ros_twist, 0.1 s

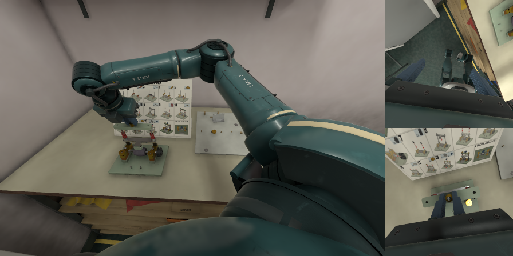R 531 -145 1039, 31 -30 -90, -71 -71 -1, 17. L 305 177 1164, 0 0 -100, 0 -100 0, 110. Base. Head -42 40. Camera 93 -57 1330, 57 -51 -64, -67 -74 0

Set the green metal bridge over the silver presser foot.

right_twist: {linear: {x: 0.016, y: -0.013, z: -0.003}, angular: {x: 0.00, y: 0.00, z: 0.00}}
right_gripper: {position: 0.000}
left_twist: {linear: {x: 0.000, y: 0.000, z: 0.000}, angular: {x: 0.00, y: 0.00, z: 0.00}}
left_gripper: {position: 0.110}
cmd_vel: {linear: {x: 0.000, y: 0.000}, angular: {z: 0.00}}
head: {pan: 0.00, tilt: 0.00}
